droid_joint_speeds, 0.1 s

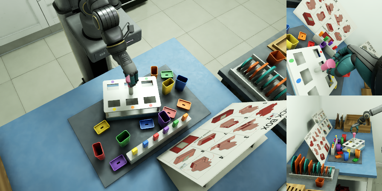R joints -64 -13 -72 123 -17 25 4, 463 -60 198, 0 -1 -100, 100 -3 0, 25, tips 10 18 104, 16 57 105, 3 55 105. Torso joints 545. Base. Camera 817 -258 785, -40 29 -87, 56 83 2

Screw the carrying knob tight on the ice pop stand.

[0.40, 0.44, 0.84, -0.23, -1.08, 0.90, 2.88, 0.88, 0.000, 0.000, 0.000, 0.000, 0.000, 0.000, 0.000, 0.000, 0.000, 0.000, 0.000, 0.000, 0.00]
